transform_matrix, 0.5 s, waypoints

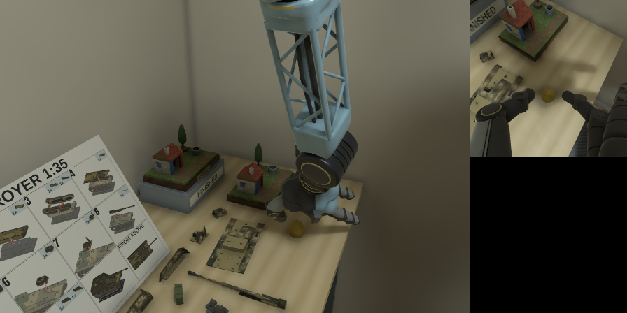R 419 382 63, 55 -4 -83, -4 -100 2, 51, tips 0 -38 176, 30 125 157, 0 36 178, -30 123 158. Camera -302 631 610, 88 -13 -47, -15 -99 -1
matrix: 0.833 -0.042 0.552 0.419 -0.026 -0.999 -0.037 0.382 0.553 0.017 -0.833 0.063; gripper: 0.051; thumb: 0.000 -0.038 0.176; index: 0.030 0.125 0.157; middle: 0.000 0.036 0.178; ring: -0.030 0.123 0.158

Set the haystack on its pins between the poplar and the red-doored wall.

matrix: 0.833 -0.042 0.552 0.421 -0.026 -0.999 -0.037 0.382 0.553 0.017 -0.833 0.021; gripper: 0.048; thumb: 0.000 -0.036 0.176; index: 0.030 0.123 0.158; middle: 0.000 0.035 0.178; ring: -0.030 0.124 0.157
